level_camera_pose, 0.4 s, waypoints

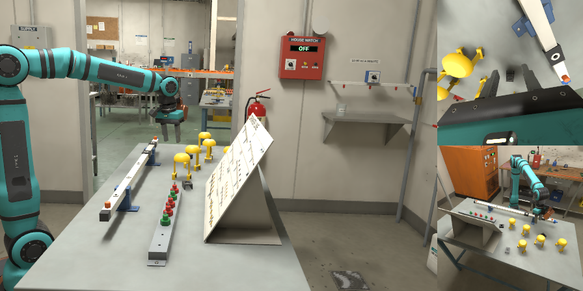R -178 340 1470, 11 99 13, -91 5 42, 48. Camera 446, 1 24 97, 100 -4 0
R455585617511599513409505542048

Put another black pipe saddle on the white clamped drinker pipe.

R468599634520595523425500566048
